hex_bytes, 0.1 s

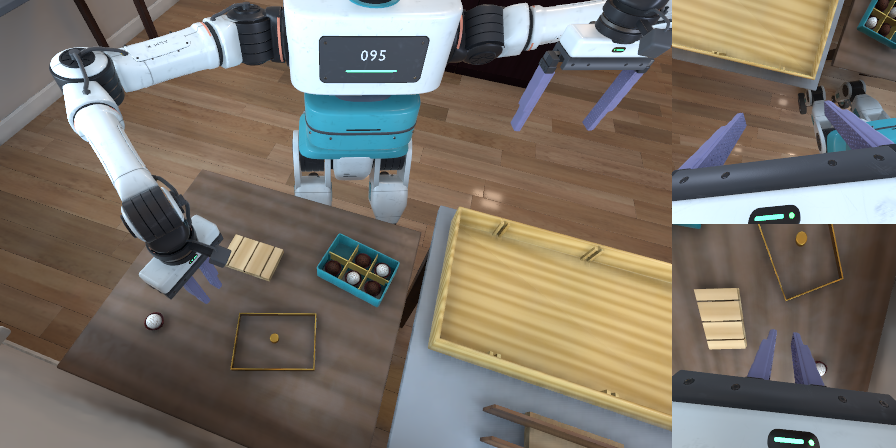R -235 650 269, 1 100 0, -49 0 -87, 25. L 414 427 512, 0 100 0, -100 0 -4, 128. Base. Camera 735, 2 84 55, 100 -2 0

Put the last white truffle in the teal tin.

72E8E37FB800800800CEA800800800800800800000800800800
